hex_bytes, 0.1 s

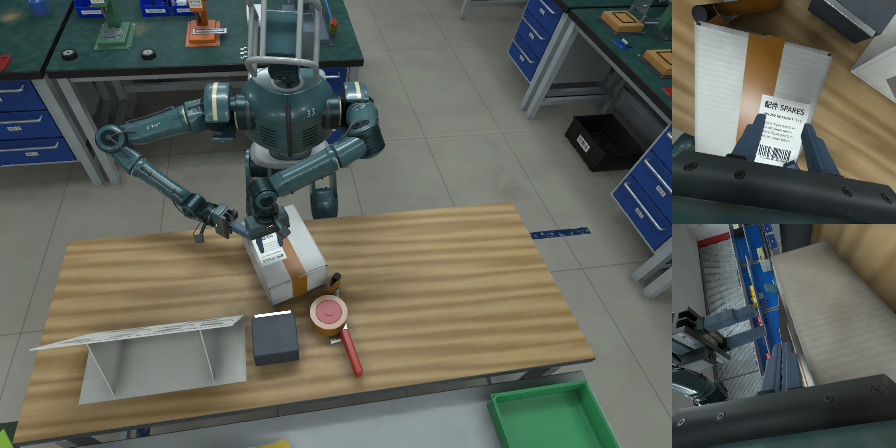R -201 1042 759, 89 9 -45, -7 100 7, 0. L -134 1003 698, 3 100 -6, -90 0 -44, 46. Base. Camera 1167, 4 79 61, 100 -5 0

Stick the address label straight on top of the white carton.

800800800800800800FFF80C7FF83B8008008009EC800800800
